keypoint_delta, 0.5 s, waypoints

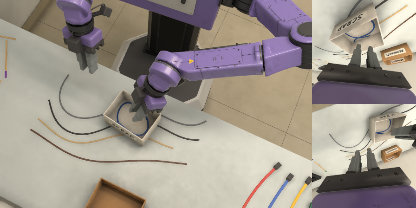R -139 994 497, 7 92 -39, 85 -26 -46, 20. L -6 1072 389, -37 90 -24, 34 -11 -93, 20. Camera 1979, 4 93 36, 100 -5 0

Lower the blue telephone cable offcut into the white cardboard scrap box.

R501500500497499500498500500 L552426481519511512500501503
